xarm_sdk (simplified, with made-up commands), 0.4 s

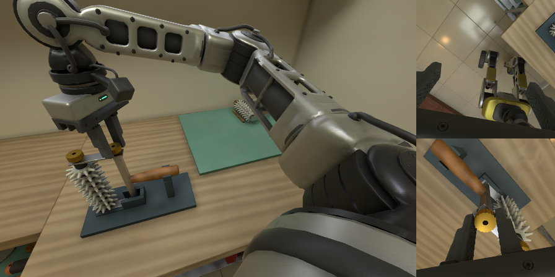R 419 -113 1058, 0 0 -100, -51 86 0, 26. L 365 233 1301, 0 0 -100, 0 -100 0, 110. Base. Head -46 37. Camera 101 -62 1271, 56 -57 -60, -72 -70 0
right.set_servo_cartesian([419.0, -112.9, 1057.8, 180.0, 0.1, -149.5])
right.set_gripper_position(200)
left.set_servo_cartesian([365.5, 233.1, 1300.6, 180.0, 0.0, 0.1])
left.set_gripper_position(850)
base.move(0.0, 0.0, 0.0)
head.move(-45.7, 36.6)

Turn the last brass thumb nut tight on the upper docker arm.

right.set_servo_cartesian([419.0, -113.1, 1057.9, 180.0, 0.1, -157.1])
right.set_gripper_position(162)
left.set_servo_cartesian([365.3, 233.3, 1300.6, 180.0, 0.0, 0.1])
base.move(-0.1, 0.0, 0.0)
